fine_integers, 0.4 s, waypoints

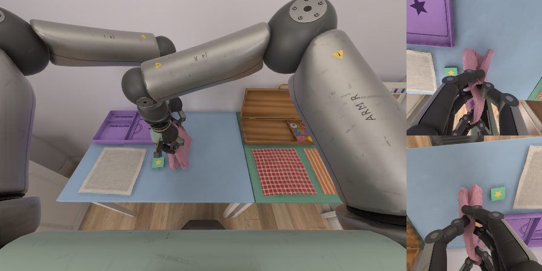R 435 132 982, 12 1 -99, 0 100 1, 4, tips 0 -16 143, 23 -13 140, 0 5 147, -23 -4 145. L 557 131 983, -12 0 -99, -1 -100 0, 4, tips 0 11 144, 23 9 141, 0 -10 147, -23 -1 145. Base. Head 0 52. Camera 131 1 1444, 62 0 -79, 0 -100 0
43514,13192,98172,43,30261,83,380,0,-1607,14255,2303,-1262,13994,0,543,14744,-2303,-447,14486,55688,13096,98339,31333,-96,-1822,398,0,1141,14421,2303,910,14070,0,-1027,14716,-2303,-102,14493,0,0,0,-15,9013

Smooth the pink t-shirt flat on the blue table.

42849,15736,99138,60,30249,93,0,0,150,13349,2303,-1343,13974,0,-1074,13972,-2303,-1379,13966,55150,15684,99205,31345,-75,-1850,0,0,-1178,13112,2303,969,14052,0,592,14049,-2303,848,13997,-8,12,-3,-23,9012
